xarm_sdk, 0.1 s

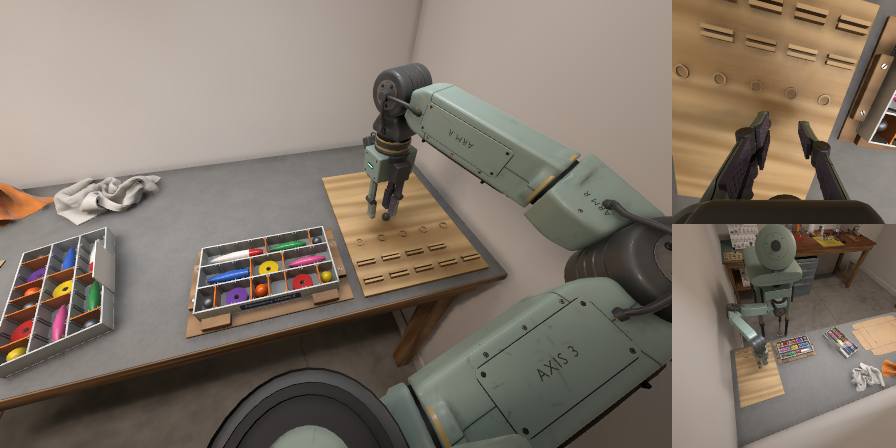R 623 -222 875, -1 1 -100, -20 98 1, 36. Base. Head -14 46. Camera 234 -19 1262, 67 -17 -72, -24 -97 0
arm.set_servo_cartesian([622.9, -221.8, 874.6, 179.3, -0.2, -168.3])
arm.set_gripper_position(256)
base.move(0.0, 0.0, 0.0)
head.move(-14.1, 46.0)

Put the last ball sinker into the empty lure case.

arm.set_servo_cartesian([632.5, -246.5, 864.9, 179.8, 0.0, -168.2])
base.move(-0.1, 0.1, 0.0)
head.move(-14.0, 46.0)
